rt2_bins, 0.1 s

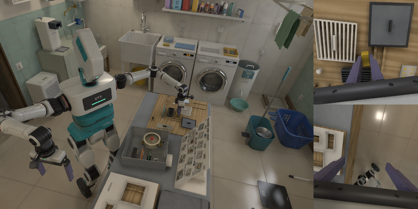R 449 -409 270, 0 0 -100, -82 -58 0, 128. L 381 587 38, -1 0 -100, 69 -72 -1, 22. Base. Camera 1095 -477 1105, -53 58 -61, 70 71 7

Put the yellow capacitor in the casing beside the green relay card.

0 128 128 128 128 128 128 0 128 128 128 128 128 128 255 128 128 128
